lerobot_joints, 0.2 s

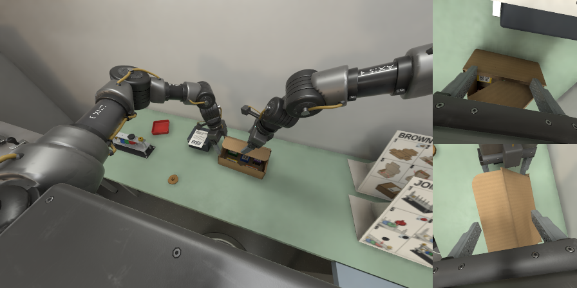R joints 113 7 -122 106 -38 1 -77, 520 14 213, 20 33 -92, 98 -9 18, 90. L joints 87 23 -108 81 -56 11 55, 574 132 82, -3 -31 -95, 100 -9 0, 95. Torso joints 734. Base. Camera 121 23 664, 60 19 -78, 30 -95 0
{"right_j1.pos": 113.4, "right_j2.pos": 6.6, "right_j3.pos": -122.2, "right_j4.pos": 105.6, "right_j5.pos": -38.4, "right_j6.pos": 0.9, "right_j7.pos": -77.2, "right_grip.pos": 82, "left_j1.pos": 87.2, "left_j2.pos": 23.4, "left_j3.pos": -108.3, "left_j4.pos": 81.3, "left_j5.pos": -55.6, "left_j6.pos": 11.2, "left_j7.pos": 54.6, "left_grip.pos": 86, "t1.pos": 733.6, "forward.pos": 0.0, "left.pos": 0.0, "turn_left.pos": 0.0}

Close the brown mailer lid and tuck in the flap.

{"right_j1.pos": 112.9, "right_j2.pos": 6.5, "right_j3.pos": -122.5, "right_j4.pos": 104.7, "right_j5.pos": -38.2, "right_j6.pos": 1.0, "right_j7.pos": -77.9, "right_grip.pos": 82, "left_j1.pos": 86.5, "left_j2.pos": 23.1, "left_j3.pos": -108.7, "left_j4.pos": 80.9, "left_j5.pos": -55.3, "left_j6.pos": 10.5, "left_j7.pos": 54.6, "left_grip.pos": 86, "t1.pos": 732.9, "forward.pos": 0.0, "left.pos": 0.0, "turn_left.pos": 0.0}
